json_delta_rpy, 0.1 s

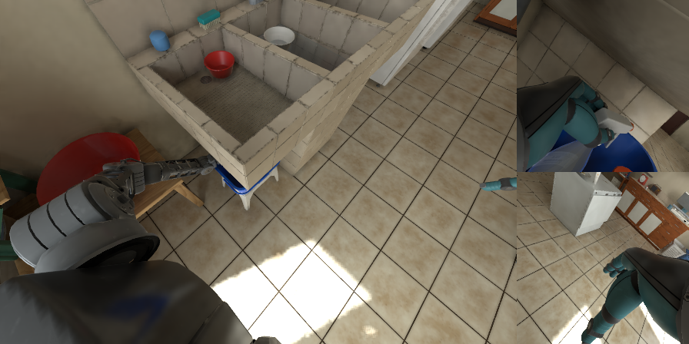R 590 -234 998, 3 5 -100, 34 -94 -4, 96, tips 15 -12 123, 21 106 124, 4 106 125, -13 107 122. L 488 439 510, 71 -66 -23, -70 -70 -14, 18, tips 16 -28 124, 23 -61 125, 7 -60 125, -10 -43 56. Base. Head 45 66. Camera 201 42 1293, 29 29 -91, 71 -70 0

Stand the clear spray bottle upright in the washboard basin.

{"left": {"position": {"x": -8.5, "y": 3.1, "z": 4.3}, "rotation": {"roll": -0.3, "pitch": -0.8, "yaw": 3.6}, "grip": 0.03}}
